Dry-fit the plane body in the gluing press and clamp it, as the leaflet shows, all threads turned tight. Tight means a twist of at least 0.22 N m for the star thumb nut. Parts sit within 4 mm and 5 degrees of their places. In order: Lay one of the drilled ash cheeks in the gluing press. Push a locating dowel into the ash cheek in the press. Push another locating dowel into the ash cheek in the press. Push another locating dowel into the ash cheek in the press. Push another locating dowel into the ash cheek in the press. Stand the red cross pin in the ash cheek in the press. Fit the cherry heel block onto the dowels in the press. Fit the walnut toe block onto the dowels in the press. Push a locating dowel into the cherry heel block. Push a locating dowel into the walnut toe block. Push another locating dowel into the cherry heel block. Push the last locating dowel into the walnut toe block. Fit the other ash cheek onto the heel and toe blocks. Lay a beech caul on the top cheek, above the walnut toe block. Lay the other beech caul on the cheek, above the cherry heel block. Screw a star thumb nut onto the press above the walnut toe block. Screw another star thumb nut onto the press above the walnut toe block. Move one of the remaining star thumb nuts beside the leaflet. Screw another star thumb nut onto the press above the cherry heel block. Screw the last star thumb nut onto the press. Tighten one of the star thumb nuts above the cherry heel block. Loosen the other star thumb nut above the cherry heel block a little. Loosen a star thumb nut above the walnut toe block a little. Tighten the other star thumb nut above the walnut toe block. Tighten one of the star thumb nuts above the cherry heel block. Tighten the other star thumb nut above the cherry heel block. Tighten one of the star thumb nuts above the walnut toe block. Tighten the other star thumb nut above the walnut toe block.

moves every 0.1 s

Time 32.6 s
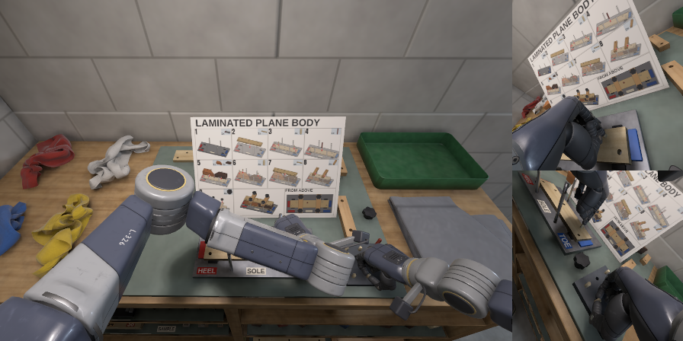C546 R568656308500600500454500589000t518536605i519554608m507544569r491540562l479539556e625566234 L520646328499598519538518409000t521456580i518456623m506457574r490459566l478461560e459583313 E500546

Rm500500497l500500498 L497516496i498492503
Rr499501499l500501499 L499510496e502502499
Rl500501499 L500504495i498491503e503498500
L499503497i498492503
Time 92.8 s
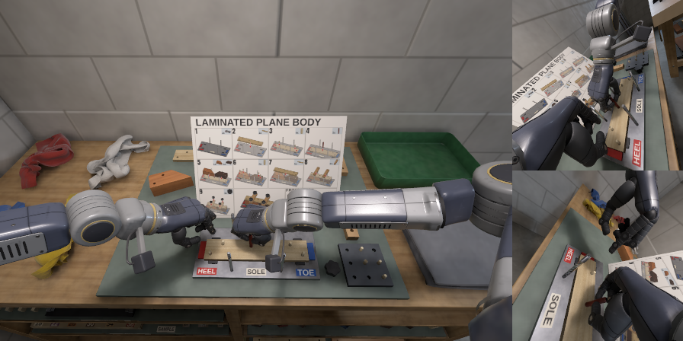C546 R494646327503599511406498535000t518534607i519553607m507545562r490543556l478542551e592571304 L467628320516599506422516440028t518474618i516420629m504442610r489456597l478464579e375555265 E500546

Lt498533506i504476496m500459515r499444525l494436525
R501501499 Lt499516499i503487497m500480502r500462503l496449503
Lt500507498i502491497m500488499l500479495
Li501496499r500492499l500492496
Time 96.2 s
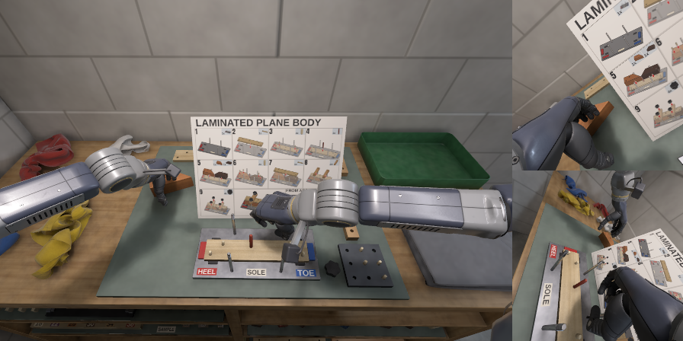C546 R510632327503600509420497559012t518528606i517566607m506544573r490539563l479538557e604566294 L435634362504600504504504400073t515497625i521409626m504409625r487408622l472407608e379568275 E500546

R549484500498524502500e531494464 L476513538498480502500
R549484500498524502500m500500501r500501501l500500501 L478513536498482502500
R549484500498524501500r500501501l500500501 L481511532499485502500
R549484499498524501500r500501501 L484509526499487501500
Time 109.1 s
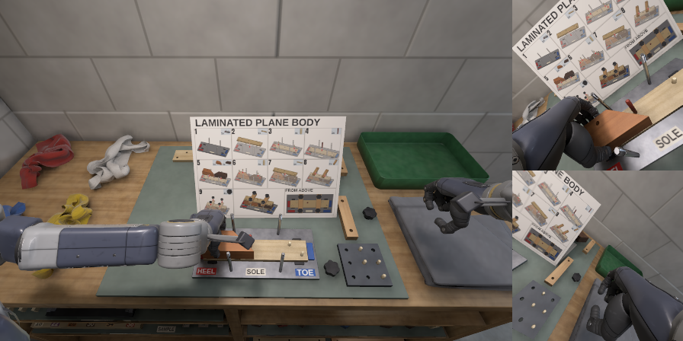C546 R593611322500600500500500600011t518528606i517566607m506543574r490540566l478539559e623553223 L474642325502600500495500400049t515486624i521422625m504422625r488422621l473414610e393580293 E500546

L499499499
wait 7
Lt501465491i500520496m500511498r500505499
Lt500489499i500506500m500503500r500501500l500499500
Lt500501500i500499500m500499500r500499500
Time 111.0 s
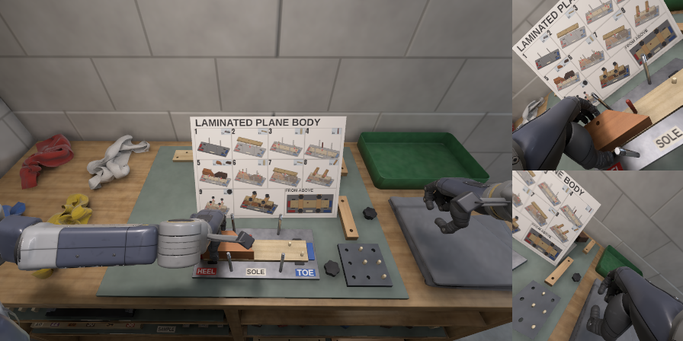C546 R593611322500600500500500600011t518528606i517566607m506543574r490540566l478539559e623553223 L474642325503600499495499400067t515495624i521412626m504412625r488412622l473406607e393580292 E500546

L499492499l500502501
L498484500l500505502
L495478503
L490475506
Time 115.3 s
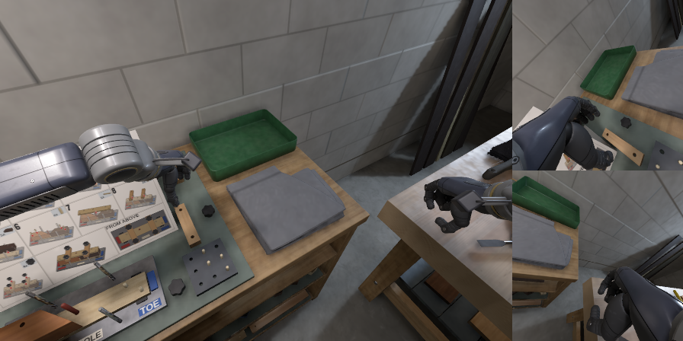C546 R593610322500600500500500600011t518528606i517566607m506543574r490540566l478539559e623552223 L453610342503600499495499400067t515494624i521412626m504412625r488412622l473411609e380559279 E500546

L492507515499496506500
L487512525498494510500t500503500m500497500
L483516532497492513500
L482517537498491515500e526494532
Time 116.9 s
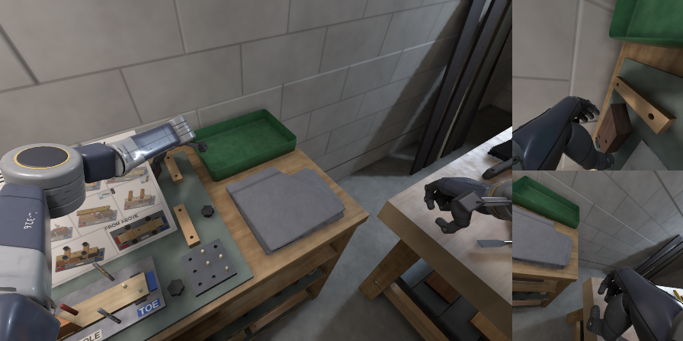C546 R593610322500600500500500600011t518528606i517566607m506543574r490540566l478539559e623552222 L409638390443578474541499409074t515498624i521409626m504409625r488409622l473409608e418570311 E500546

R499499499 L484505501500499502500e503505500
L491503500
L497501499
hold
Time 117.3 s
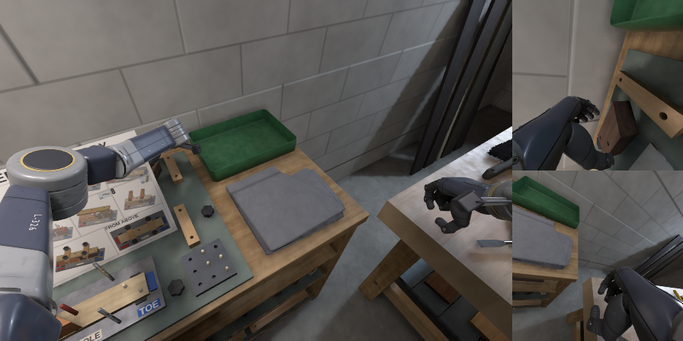C546 R593610322500600500500500600011t518528606i517566607m506543574r490540566l478539559e623552223 L405640391442577473542500409074t515498624i521409626m504409625r488409622l473409608e419571311 E500546

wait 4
L499499499
hold
L499499498
hold
hold
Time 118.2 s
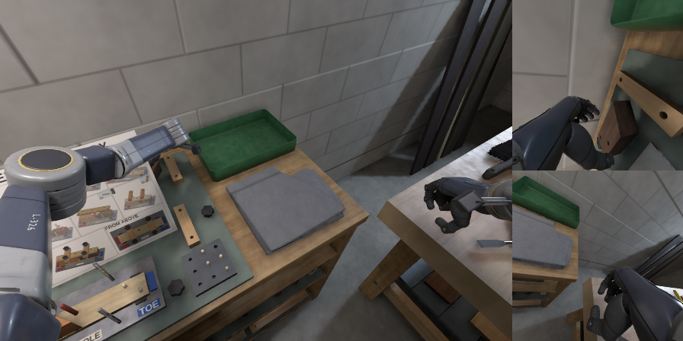C546 R593610322500600500500500600011t518528606i517566607m506543574r490540566l478539559e623552223 L405640390442577473541500409074t515498624i521409626m504409625r488409622l473409608e418571311 E500546

L498507499t500494500i500503500m500505500r500505500l500506501
L497516499500499501500l500506501
L497522499t500495500i500503500m500505500r500505500l499503500
L499524499t500495500i500503500m500505500r500505500l499498499
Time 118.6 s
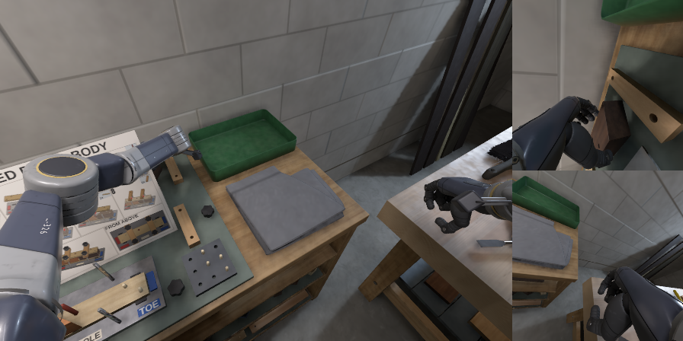C546 R593610322500600500500500600011t518528606i517566607m506543574r490540566l478539559e623552223 L404647391441576472542500409064t515492624i521412626m504414625r488414622l473417611e421575311 E500546

L499520498t500495500i500503500m500505500r500505500l499497498
L500514499t500495500i500503500m500505500r500505500l499495498
L499507499t500496500i500504500m500505500r500505500l499492498
Lt500501500m500505500r500505500
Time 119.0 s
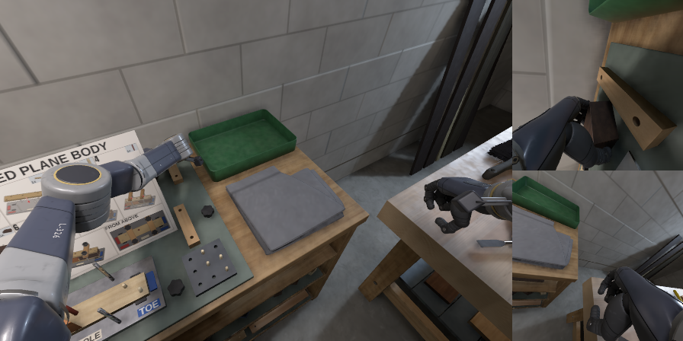C546 R593610322500600500500500600011t518528606i517566607m506543574r490540566l478539559e623552223 L403653391441576473542500409055t515488624i521416626m504420626r488420622l473413610e425580311 E500546

Lt500501500i500504500m501500500r500499500
L500500498i500504500m500499500r500499500
Li500504500
Li500505500
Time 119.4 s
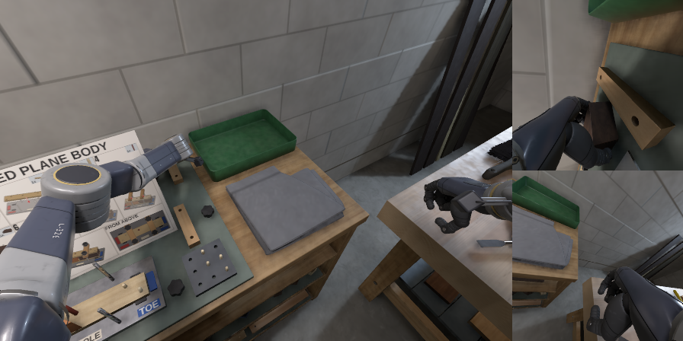C546 R593610322500600500500500600011t518528606i517566607m506543574r490540566l478539559e623552223 L404653390441576473542500409055t515490624i521420626m504419626r487420622l472410609e424580311 E500546

L499497499t500491499i500505499m500503499r500501500
L499495499t502472495i499513497m500508498r500503500l500501500
L499491499t504456487i499522495m501512497r500506499l500502501
L500488498t504453485i499526494m501513497r500507499l500503501
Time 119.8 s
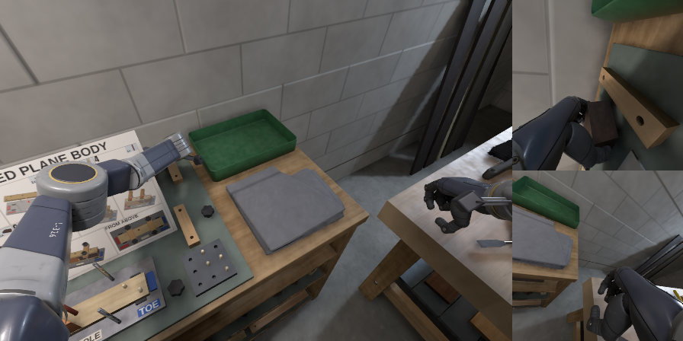C546 R593610322500600500500500600011t518528606i517566607m506543574r490540566l478539559e623552223 L404651390441576473542500409050t516486624i521421625m504421625r487421622l472411609e424579311 E500546

L500490498t503453484i499528493m501516496
Li499529493m500516496
Lr501507499l500499500
Lt502453483
L500498499
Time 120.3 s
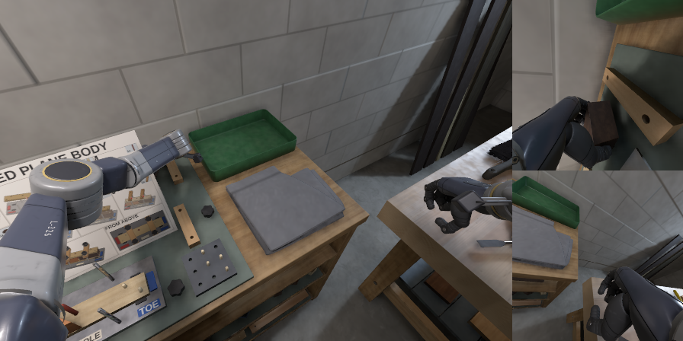C546 R593610322500600500500500600011t518528606i517566607m506543574r490540566l478539559e623552223 L404649390441576473542500409049t516486624i521421625m504422625r487422622l472412610e422577311 E500546

L504494498500500499500
L509489496501501498500e494489500
L516486493501502497500e491485500
L523483490501503496500
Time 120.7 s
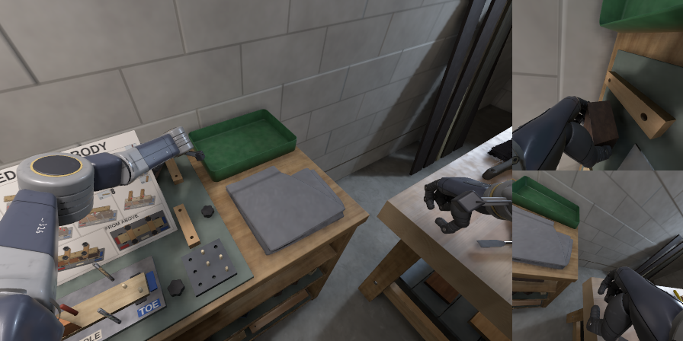C546 R593610322500600500500500600011t518528606i517566607m506543574r490540566l478539559e623552222 L407646390443578474541500409049t516486624i521421625m504422625r488422622l472412610e419573311 E500546

L533480489501503494500
L538477487501504493500
L542476486501505492500e493484499
L542475486502504492500e496482499
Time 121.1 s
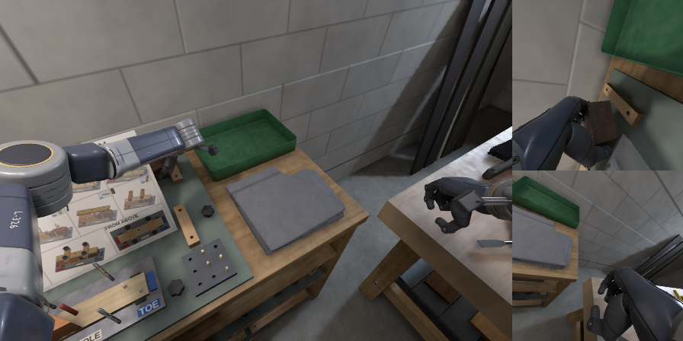C546 R593610322500600500500500600011t518528606i517566607m506543574r490540566l478539559e623552223 L424636384450584479535498406049t516486624i521421625m504422625r488422622l472412610e414566310 E500546

L543475486502504492500e499484500
L542475486501505492500t501453482i500528493e500487501
L543476485501505492500e501490500
L541473485502504492500e503488501
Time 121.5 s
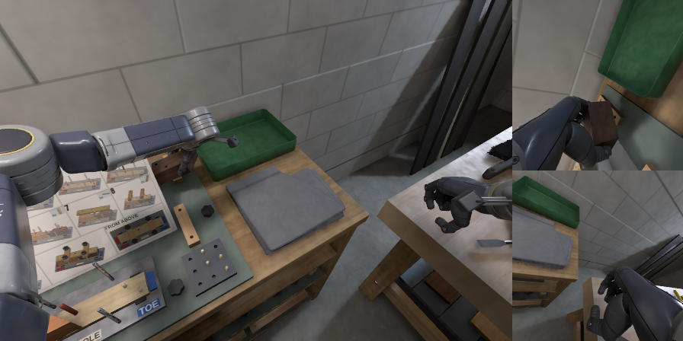C546 R592610322500600500500500600011t518528606i517566607m506543574r490540566l478539559e623552223 L444626379459590485527497404049t516486624i522421625m504421625r488422622l472413610e414560310 E500546

L535473484501505491500
L526473482501505491500
L514472481501505492500
L504471479502505492500
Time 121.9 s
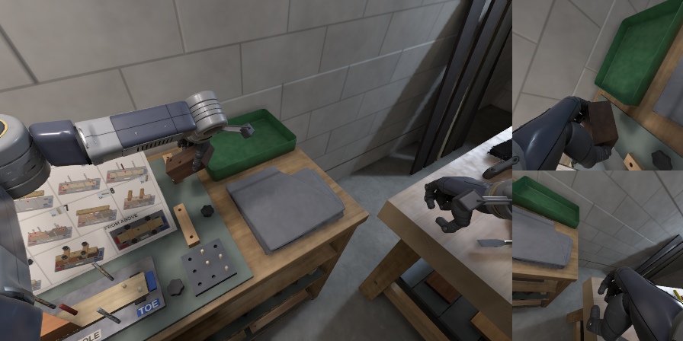C546 R592610322500600500500500600011t518528606i517566607m506543574r490540566l478539559e622552223 L455616373468594490521496402049t516486624i522421625m504421625r488421622l472413610e410555308 E500546

L492470476502504492500e471486481
L482468474501504492500e465485474
L474467473501505492500e461489467
L469468472501505492500e459492460
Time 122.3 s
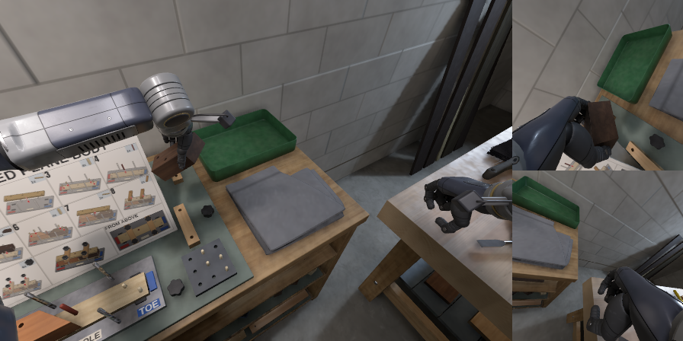C546 R593610322500600500500500600011t518528606i517566607m506543574r490540566l478539559e623552223 L450601361481598495512497401049t516486624i522421625m504421625r488421622l472413610e395549296 E500546

L467468472502505492500
L468468473502505492500e466507457
L470470475501504493500e473517463
L473476477500503494500
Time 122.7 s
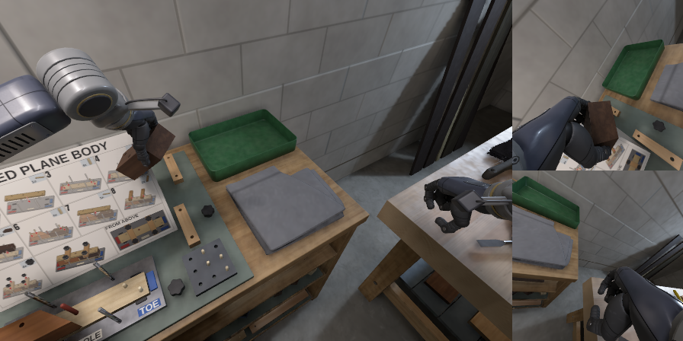C546 R593610322500600500500500600011t518528606i517566607m506543574r490540566l478539559e623552223 L438588350492600499505499400049t515486624i522421625m504421625r488421622l472413610e380552278 E500546

L478485481500503495500
L482493485501503496500
L486504488501502497500
L490513491500501497500
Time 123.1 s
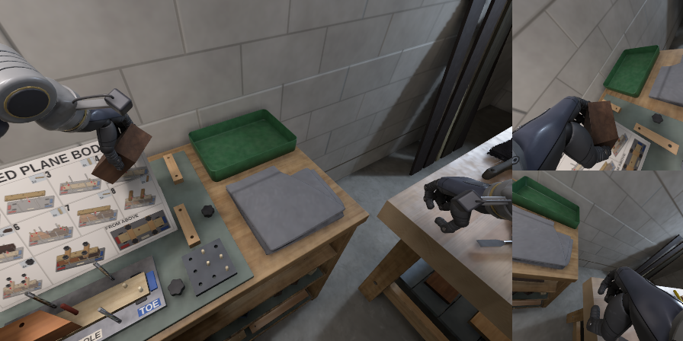C546 R593610322500600500500500600011t518528606i517566607m506543574r490540566l478539559e623552223 L429585344499600500501500400049t515486624i522421625m504421625r488421622l472413610e375558266 E500546

L495518494
L498519497e498511494
L499512499e499504497
hold
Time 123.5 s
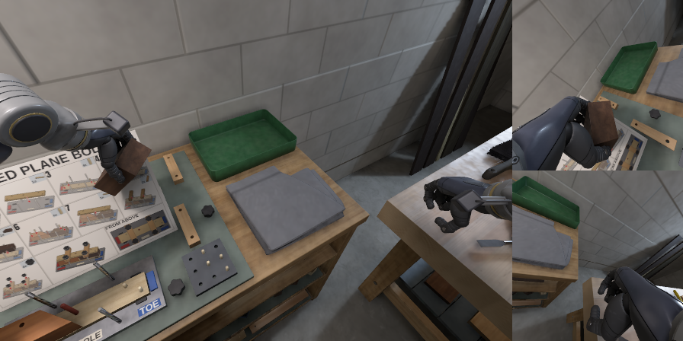C546 R593610322500600500500500600011t518528606i517566607m506543574r490540566l478539559e623552223 L428593343500600500500500400049t515486624i522421625m504421625r488421622l472413610e374563263 E500546

L500499498
hold
B500501501
B498505508
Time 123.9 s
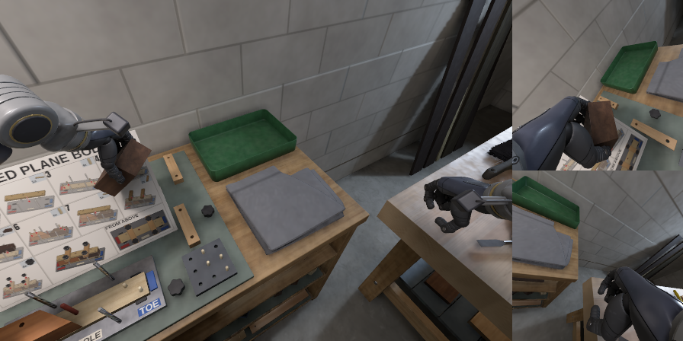C546 R593610322500600500500500600011t518528606i517566607m506543574r490540566l478539559e623552223 L428593342500600500501500400049t515486624i522421625m504421625r488421622l472413610e373562263 E500546

B496513520
B493523535
Lt501453483m501515496 B490531548
B488538559
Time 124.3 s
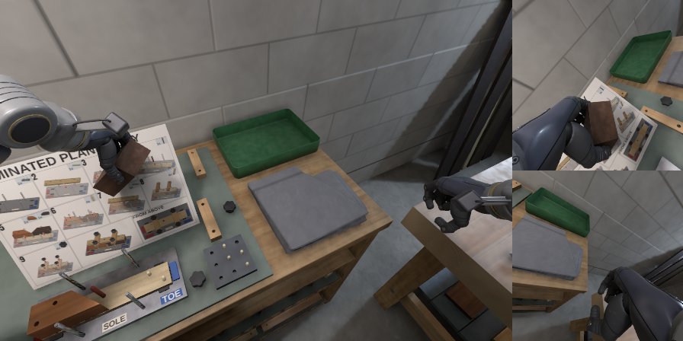C546 R592611322499600500500500600011t518528606i517566607m506543574r490540566l478539559e621552223 L427592342500600500501500400049t515486624i522422625m504421625r488421622l472412610e371562262 E500546

B486543566
B484545571
L502498498501501500500 B484545572
B485544571
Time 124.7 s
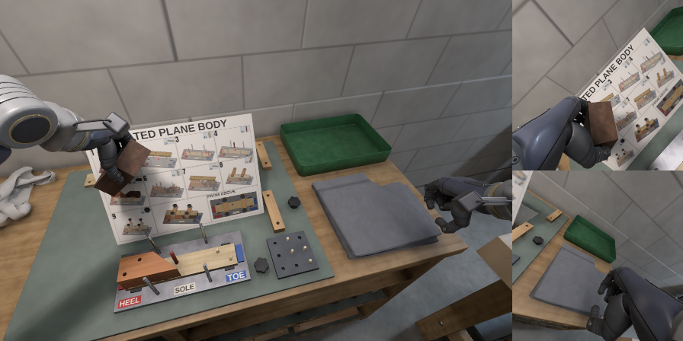C546 R593610322500600500500500600011t518528606i517566607m506543574r490540566l478539559e623552222 L428593342500600500500500400049t514486624i522422625m504421625r488421622l472412610e374563262 E500546

B486541565
L501499500 B487536557
B490529547
B493521535
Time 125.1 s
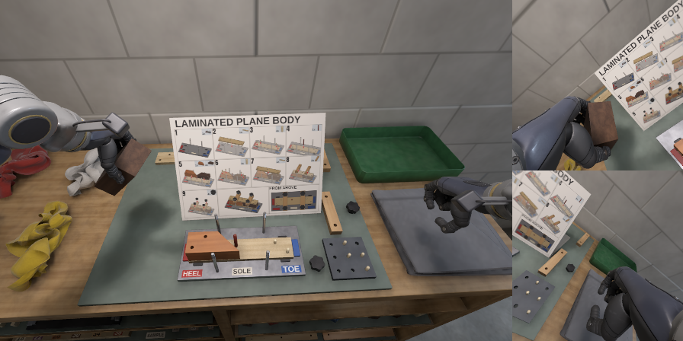C546 R593610322500600500500500600011t518528606i517566607m506543574r490540566l478539559e624552223 L428593343501600500500500400049t514486624i522422625m504421625r488421622l472413610e375563262 E500546

B497512520
Lt504453483i498527493
hold
hold
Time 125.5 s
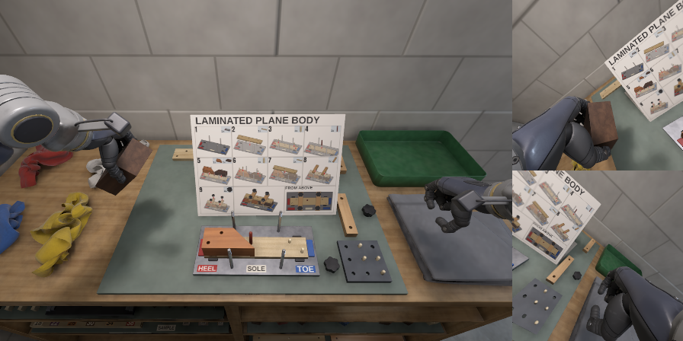C546 R593610322500600500500500600011t518528606i517566607m506543574r490540566l478539559e623552223 L429593343500600500500500400049t514486624i521422625m504421625r488421622l472413610e374563263 E500546

hold
hold
hold
hold
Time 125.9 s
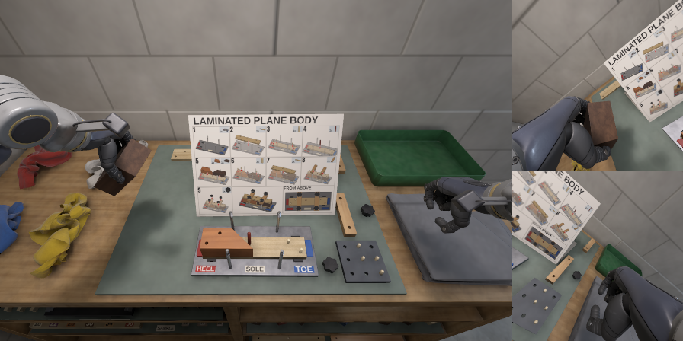C546 R593610322500600500500500600011t518528606i517566607m506543574r490540566l478539559e623552223 L428593343500600500500500400049t514486624i521422625m504421625r488421622l472413610e374563262 E500546

hold
hold
hold
L501500497501503501500
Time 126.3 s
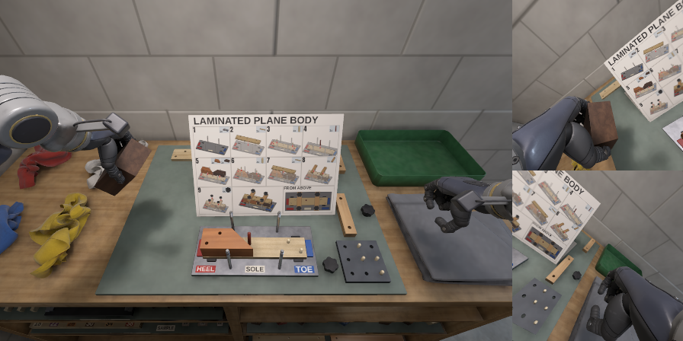C546 R593610322500600500500500600011t518528606i517566607m506543574r490540566l478539559e623552223 L428593343500600500500500400049t514486624i521422625m504421625r488421622l472413610e373563262 E500546

L502502495502506502500
L504509493504510504500
L506517491506515506500
L507524489508520508500
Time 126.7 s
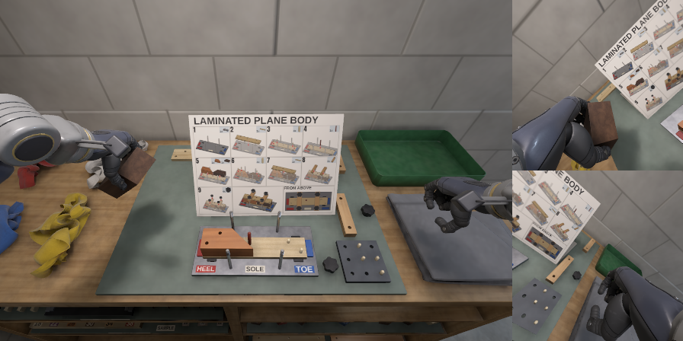C546 R593610322500600500500500600011t518528606i517566607m506543574r490540566l478539559e623552223 L430597340495600506484505401049t514486624i521422625m504421625r488421622l472412610e373567259 E500546

L509529487509523510500e498522476
L509531486510525510500e500522472
L509532485510526510500e501524468
L509533485510526510500e503519469
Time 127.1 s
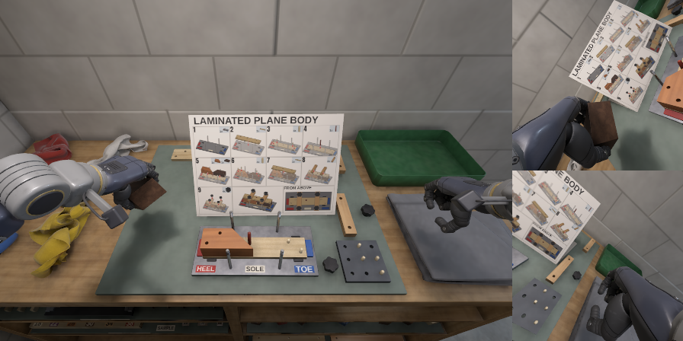C546 R593610322500600500500500600011t518528606i517566607m506543574r490540566l478539559e623552223 L433609337486597522453513413049t515486624i521422625m504421625r488421622l472412610e373578246 E500546

L509533485510526511500e503512471
L509532485510526511500e502505475
L509533485510526511500e500497480
L509533486510527510500e498488488
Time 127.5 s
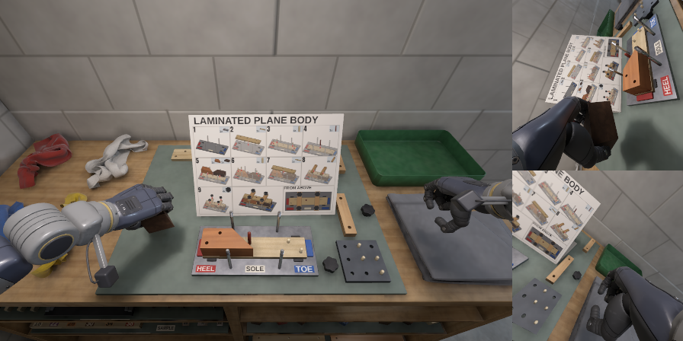C546 R593610322500600500500500600011t518528606i517566607m506543574r490540566l478539559e623552224 L437623331484589542421514440049t515486624i521422625m504421625r488421622l472413610e373581235 E500546

L508533486510527510500e495476499
L508532486510526510500
L508530487509524510500e493455533
L504523491507519508500e496470528
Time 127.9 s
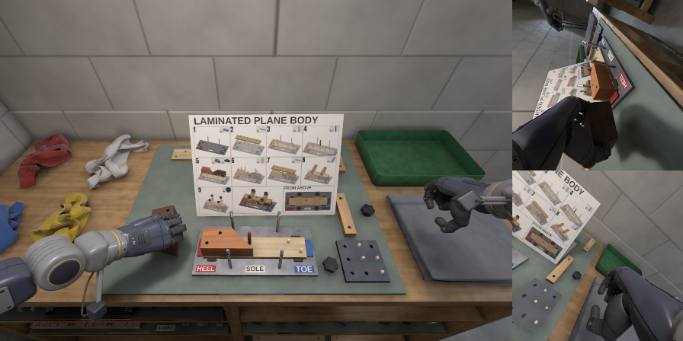C546 R593610323500600500500500600011t518528606i517566607m506543574r490540566l478539559e623552224 L441638326491580559403506477049t515486624i521422625m504421625r488421622l472413610e371567241 E500546

L502516494506514506500e501506503
L503513494505511505500
L502511494504509503500
L502510495502506502500
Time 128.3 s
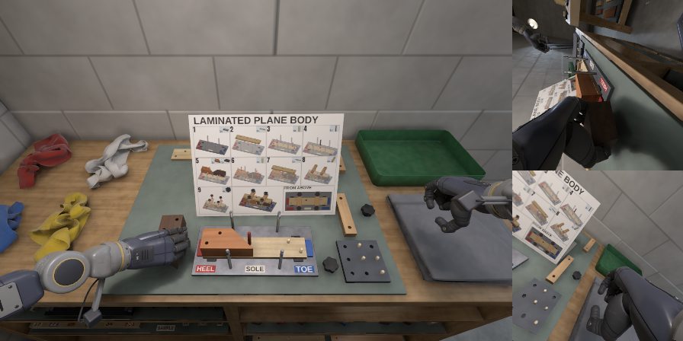C546 R593610322500600500500500600011t518528606i517566607m506543574r490540566l478539559e623552223 L442646323498574567400498499049t515486624i521422625m504421625r488421622l472413610e372574238 E500546

L501505498501503501500
hold
L500499500
hold
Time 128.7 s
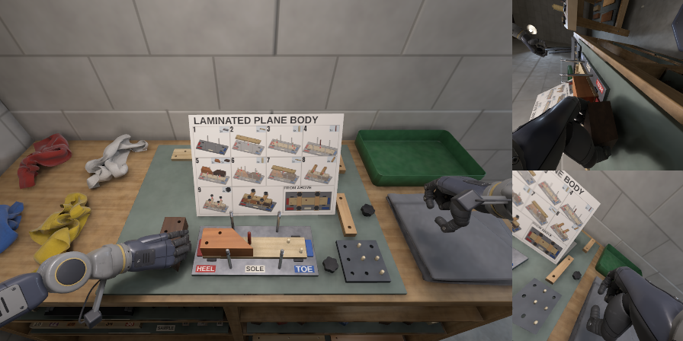C546 R593610322500600500500500600011t518528606i517566607m506543574r490540566l478539559e623552223 L443648323499574568400497501049t515486624i521422625m504421625r488421622l472413610e372577237 E500546

L500499498
hold
hold
L501499499
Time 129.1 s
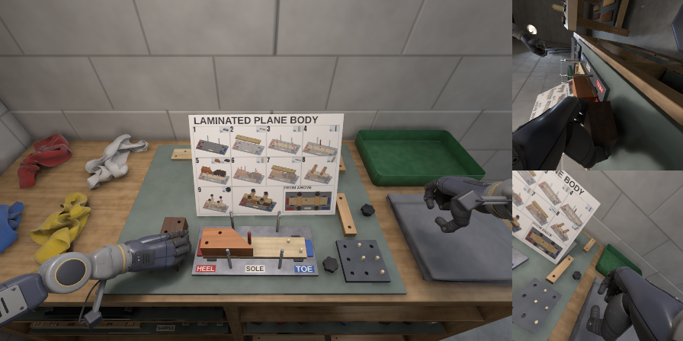C546 R593610322500600500500500600011t518528606i517566607m506543574r490540566l478539559e623552224 L443648323499574568400497501049t515486624i521422625m504421625r488421622l472413610e372577237 E500546

hold
hold
hold
L500504499501500500500
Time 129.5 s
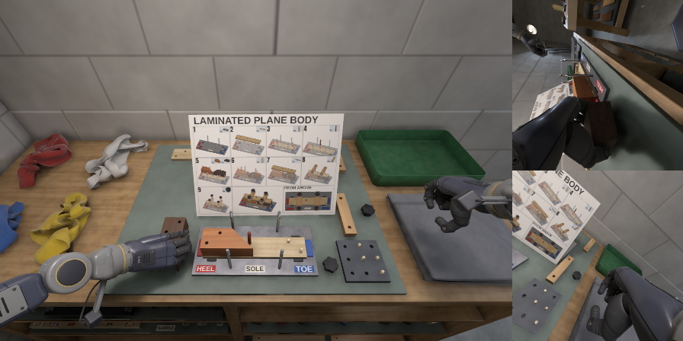C546 R593610322500600500500500600011t518528606i517566607m506543574r490540566l478539559e623552223 L443648323499574568400497501049t515486624i521422625m504421625r488421622l472413610e372576237 E500546

L499509499501499499500
L499511498501499499500
L500510498
hold
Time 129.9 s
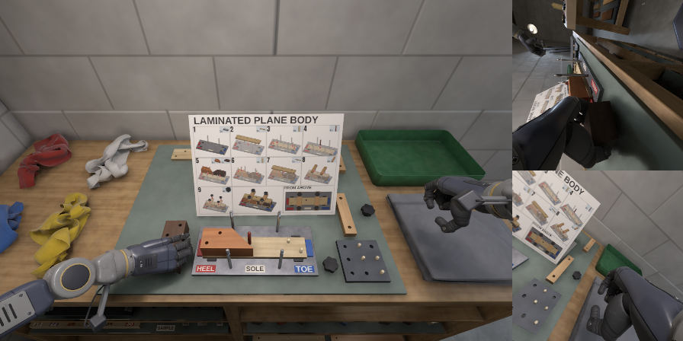C546 R593610322500600500500500600011t518528606i517566607m506543574r490540566l478539559e623552224 L443652323499573569400498500049t515486624i521422625m504421625r488421622l472413610e374582235 E500546

L499501499
hold
hold
Ri500500501
Rt500497504i499504506m500500504r500500501
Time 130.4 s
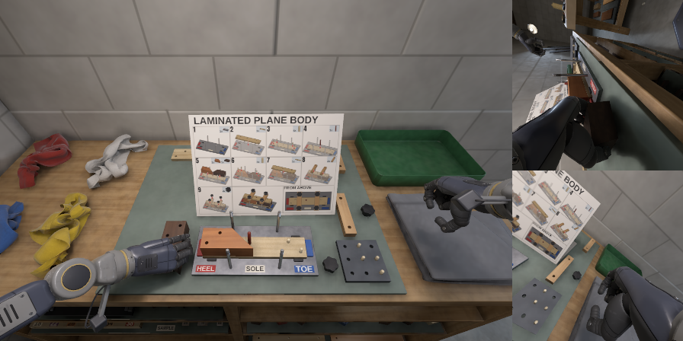C546 R593610323500600500500500600012t518528606i517566608m506543574r490540566l478539559e623552224 L443653323499573569400498500049t515486624i520422625m504421625r488421622l472413610e374583234 E500546

Rt500487514i499516515m499505523r500498512l501498506
Rt500473517i502530516m498528544r498509538l501501526
Rt499466511i504529509m498552543r497541553l497524546
Rt499474503i503517502m499550525r496566538l492560537
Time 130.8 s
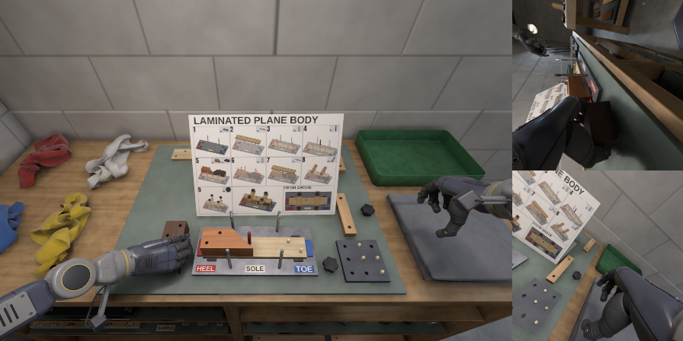C546 R593610323500600500500500600067t517501625i519597626m504570619r488551608l479541590e623552224 L443653323499573569400498500049t515486624i520422625m504421625r488421622l472413610e374583234 E500546

Rt498486499i503509499m500535506r499548515l493561514
Rm500516500r501524499l497534496
Ri501502499r501511498l500513494
hold
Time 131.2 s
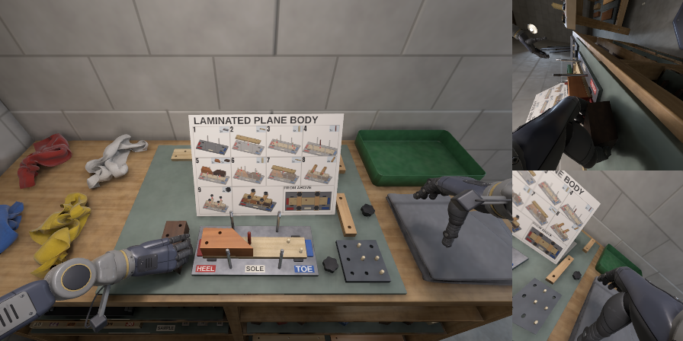C546 R593610323500600500500500600096t516488623i521603625m504605626r488603622l472599605e623552224 L443653323499573569400498500049t515486624i520422625m504421625r488421622l472413610e374583234 E500546

L500499499
hold
Rl500501499
hold
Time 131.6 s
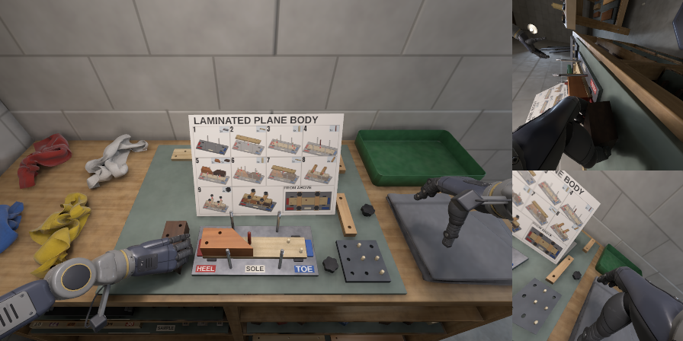C546 R593610322500600500500500600096t516488623i521601626m504606626r488607621l472604603e623552224 L443652323499573569400498500049t515486624i520422625m504421625r488421622l472413610e374582234 E500546

R499499499t499507502i500501500m500498500r500497500l500498501 Lt503459487i500523495m500513497r500506499
R492500499500498500500t499515502i500492500m500490500r500489500l500495503 Lt501482497i501510499m500505499r500502500
R483501500499495501500t500513501i500491500m500489500r500488500l499495503 Lt500501500i500499500m500499500r500499500
R470502501498491502500t500503499i500492499m500489499r500490500l500496502 Lt499502500i499498500m500498500r500498500l500498499
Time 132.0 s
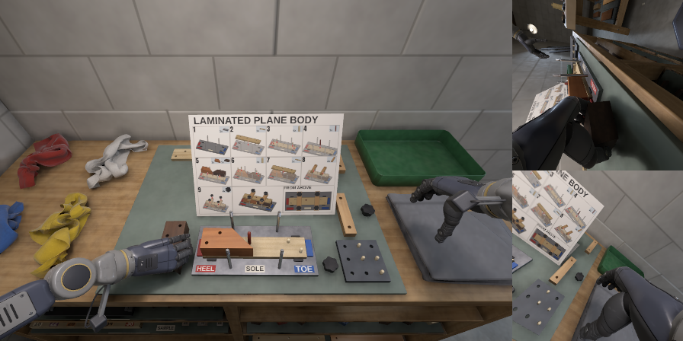C546 R589610323499600499497501600080t515501625i521594626m504597626r488597622l472597606e623552225 L443652323499573569400498500052t516488624i521421625m504421625r487421622l472413610e374582235 E500546

R459503502498487502500t500501499i500498499m500496499l500496502e505502524 Lt499502500i499497500m500497500r500497500l500497499
R453504502498486502500t500502500e504499531 Lt500503500i500496500m500496500r500496500l500495498
R451504502498486503500t500502500m500499500e504501533 Lt500510499i500491500m500490500r500490500l500491497
R466503500498490502500 Lt500507500i500494500m500494500r500493500l500492497e504510492
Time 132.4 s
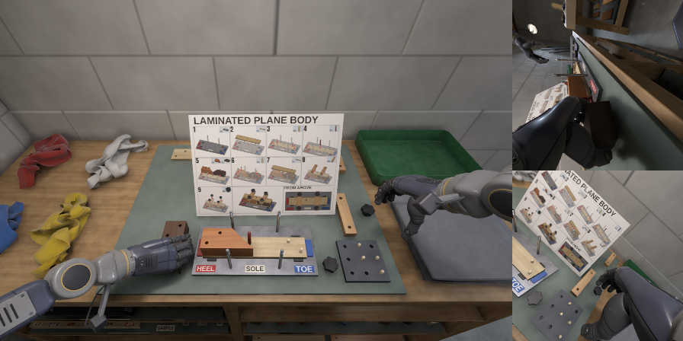C546 R570612324497600496477503597075t515502624i521592625m504593625r488592622l472594608e625553238 L443652323499573569400498500063t515493624i520415625m504415625r487415622l473410609e374582235 E500546

R487501499 Lt500502500i500498500m500498500r500497500e509520484
L500500498500500499500l499498499e512524482
R501499498 Lt500498500l500502501e513524483
R492500499500497501500 L500496499t500498500l500504502e510517488
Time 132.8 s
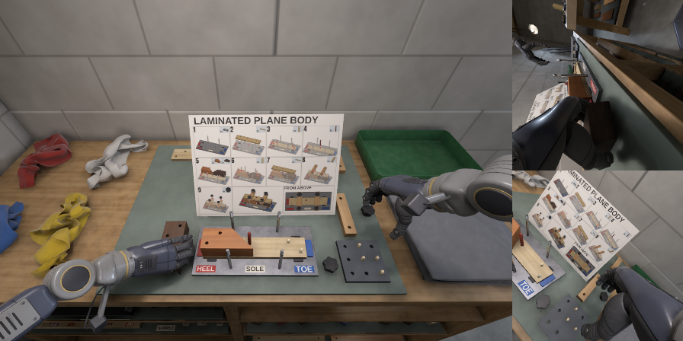C546 R566613324496600495473504596075t515502624i521592625m504592625r488592622l472593608e625553241 L443653323500573569400499500068t515495624i520412625m504412625r487412622l472405607e379592227 E500546

R472502501499491502500 L500487500l500505502e500499498
R455504503498486502500 L499476500500499500500e492484502
R448505503497485502500 L496464500499497499500l500502501e490477500
R448504503497485503500 L490456501497492497500e491474496
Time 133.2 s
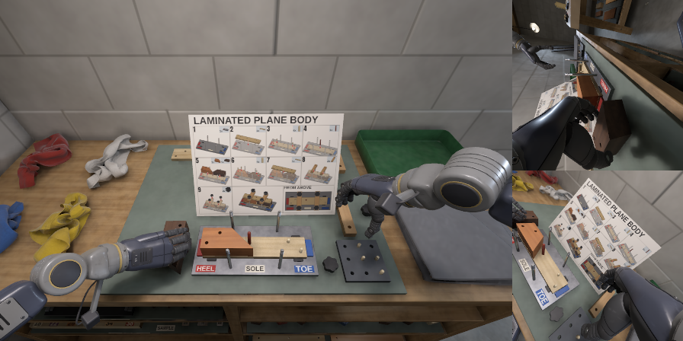C546 R550614325495599491456506590075t515502624i521592625m504592625r488592622l472593608e624554256 L442642323498573568400499498066t515494624i520413625m504412625r487412622l472410609e377587226 E500546

R449504502498485503500 L483453500494485494500e493472491
R449504501498485503500 L477453501492479491500e494469489
R449504501498484503500 L473453501492477490500
R449505502497484503500 L472453502492477491500
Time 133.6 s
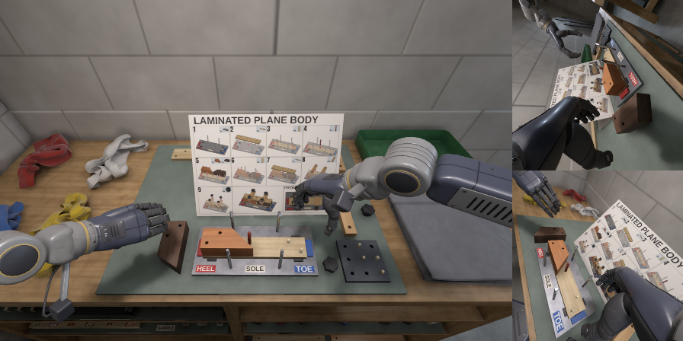C546 R527616326494599485436507577075t515502624i521592625m504592625r488592622l472593608e617558277 L432622323490581558405509470066t515494624i520413625m504412625r487412622l472410609e374574222 E500546

R449505502497485503500e472511545 L472453503491476491500
R449505502498485503500e468509542 L473454503491476490500
R449505502498485503500e465511539 L472457502490475489500e501455494
R449505502498485503500e462514536 L472463501490473489500e503459496
